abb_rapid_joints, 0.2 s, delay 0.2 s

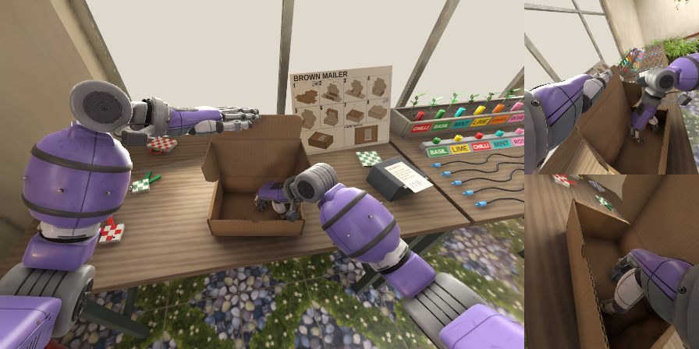R joints 54 21 -39 94 41 -68 -10, 516 -28 17, 1 0 -100, 65 76 1, 49, tips 15 15 124, 21 80 125, 4 80 125, -13 80 122. L joints 60 24 -12 112 66 -85 -5, 509 70 251, 7 -38 -92, -64 69 -33, 31, tips 56 -104 75, 27 -144 97, 5 -156 98, -17 -145 97. Torso joints 444. Base. Head -1 45. Camera 161 -1 531, 71 -1 -70, -1 -100 0
T_ROB_R: MoveAbsJ [54.2,20.7,-39.0,94.4,40.9,-67.8,-10.3], vmax, fine, tool0;
T_ROB_R: g_MoveTo 49.3;
T_ROB_R: Set_thumb [15.3,15.3,123.9];
T_ROB_R: Set_index [21.0,79.6,125.2];
T_ROB_R: Set_middle [4.1,79.6,125.1];
T_ROB_R: Set_ring [-12.7,80.3,121.7];
T_ROB_L: MoveAbsJ [60.4,23.8,-12.3,112.4,65.6,-85.0,-4.8], vmax, fine, tool0;
T_ROB_L: g_MoveTo 31.1;
T_ROB_L: Set_thumb [55.6,-103.9,74.6];
T_ROB_L: Set_index [26.8,-143.6,97.1];
T_ROB_L: Set_middle [5.1,-156.4,98.3];
T_ROB_L: Set_ring [-17.4,-144.8,97.0];
Set_torso [444.2];
Set_base [0.0,0.0,0.0];
Set_head [-0.6,44.9];

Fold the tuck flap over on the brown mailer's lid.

T_ROB_R: MoveAbsJ [53.6,20.7,-39.2,93.6,40.9,-66.9,-10.9], vmax, fine, tool0;
T_ROB_R: g_MoveTo 52.0;
T_ROB_R: Set_thumb [14.3,12.6,125.2];
T_ROB_R: Set_index [21.1,79.3,125.3];
T_ROB_R: Set_middle [4.2,79.7,125.3];
T_ROB_R: Set_ring [-12.7,80.5,121.7];
T_ROB_L: MoveAbsJ [42.4,26.0,-8.5,126.0,59.3,-73.0,-16.2], vmax, fine, tool0;
T_ROB_L: g_MoveTo 28.6;
T_ROB_L: Set_index [26.7,-142.9,97.3];
T_ROB_L: Set_middle [3.9,-151.1,104.3];
T_ROB_L: Set_ring [-17.4,-144.6,97.2];
Set_base [0.1,-0.1,0.0];
